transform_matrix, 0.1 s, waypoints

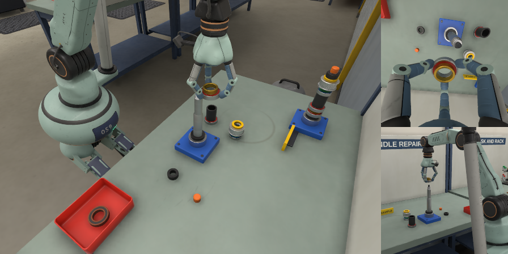R 520 -4 271, 1 0 -100, 46 89 0, 47, tips 0 -31 146, 27 15 146, -28 16 146. Base. Camera 708 -458 597, -35 64 -68, 88 48 0
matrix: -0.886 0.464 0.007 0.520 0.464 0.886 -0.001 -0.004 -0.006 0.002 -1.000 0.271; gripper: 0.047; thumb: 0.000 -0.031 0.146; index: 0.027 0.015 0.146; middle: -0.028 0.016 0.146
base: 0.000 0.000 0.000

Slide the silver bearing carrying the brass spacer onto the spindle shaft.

matrix: -0.886 0.463 0.000 0.474 0.463 0.886 0.002 0.021 0.001 0.001 -1.000 0.275; gripper: 0.033; thumb: 0.000 -0.010 0.136; index: 0.000 0.000 0.131; middle: -0.001 0.001 0.132
